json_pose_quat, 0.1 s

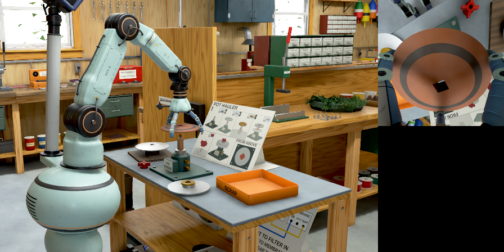R 450 66 187, 0 0 -100, 83 56 0, 142, tips 0 -90 141, 77 45 140, -79 44 140. Base. Camera -618 -1592 615, 55 81 -20, 83 -56 -1
{"arm": {"position": [0.450, 0.066, 0.187], "rotation": [0.000, -0.470, -0.883, -0.002], "gripper": 0.142, "thumb": [0.000, -0.090, 0.141], "index": [0.077, 0.045, 0.140], "middle": [-0.079, 0.044, 0.140]}, "base": [0.000, 0.000, 0.000]}

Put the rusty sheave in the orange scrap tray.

{"arm": {"position": [0.451, 0.061, 0.191], "thumb": [0.000, -0.061, 0.149], "index": [0.036, 0.022, 0.150], "middle": [-0.037, 0.021, 0.150]}}
